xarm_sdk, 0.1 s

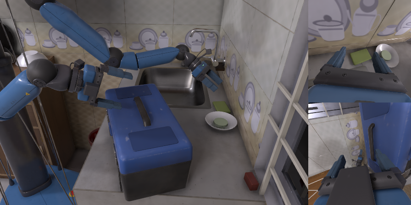R 546 251 270, 40 84 -38, -16 -34 -93, 94. L 522 779 106, 77 30 -56, 39 -92 5, 80. Camera 1089 -86 616, -65 55 -52, 65 76 0
right.set_servo_cartesian([545.8, 251.2, 270.0, -112.1, 0.2, -25.4])
right.set_gripper_position(850)
left.set_servo_cartesian([522.1, 778.8, 105.8, 174.8, -55.8, 27.2])
left.set_gripper_position(723)

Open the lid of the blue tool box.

right.set_servo_cartesian([546.0, 251.5, 269.6, -112.0, 0.2, -25.4])
left.set_servo_cartesian([521.4, 778.5, 97.3, 174.8, -55.8, 27.2])
